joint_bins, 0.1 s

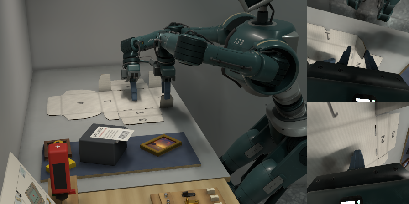R joints 81 37 -82 91 -75 71 -139, 491 -70 816, -6 50 -86, -13 85 51, 0. L joints 111 23 -102 111 107 -74 91, 374 19 866, 0 -11 -99, -13 99 -11, 40. Torso joints 245. Base. Camera 484 1682 1505, -3 -93 -38, -100 4 -1

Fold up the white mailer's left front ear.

128 128 128 128 128 128 128 0 125 126 131 125 127 133 129 93 128 128 128 128
